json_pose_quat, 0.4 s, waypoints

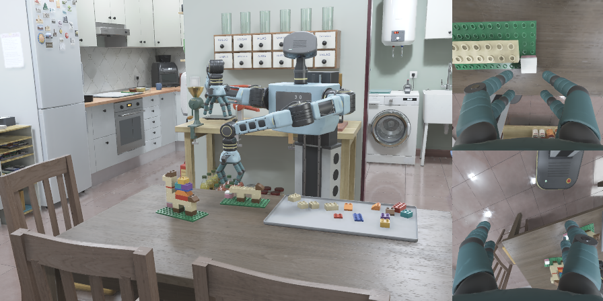R 292 -320 334, 0 0 -100, 0 100 0, 112, tips 19 -66 131, 19 66 131, -19 66 131, -19 -66 131. L 478 -74 78, -1 0 -100, 37 -93 0, 44, tips 18 30 131, 19 -30 131, -19 -30 131, -19 30 131. Camera 1879 1183 609, -72 -66 -21, -67 74 -2
{"right": {"position": [0.292, -0.320, 0.334], "rotation": [0.001, 0.000, -1.000, 0.000], "gripper": 0.112, "thumb": [0.019, -0.066, 0.131], "index": [0.019, 0.066, 0.131], "middle": [-0.019, 0.066, 0.131], "ring": [-0.019, -0.066, 0.131]}, "left": {"position": [0.478, -0.074, 0.078], "rotation": [0.001, -0.982, -0.191, 0.004], "gripper": 0.044, "thumb": [0.018, 0.030, 0.131], "index": [0.019, -0.030, 0.131], "middle": [-0.019, -0.030, 0.131], "ring": [-0.019, 0.030, 0.131]}}

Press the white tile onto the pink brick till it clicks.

{"right": {"position": [0.292, -0.319, 0.334]}, "left": {"position": [0.479, -0.075, 0.062], "rotation": [0.001, -0.979, -0.204, -0.001], "middle": [-0.019, -0.029, 0.131]}}
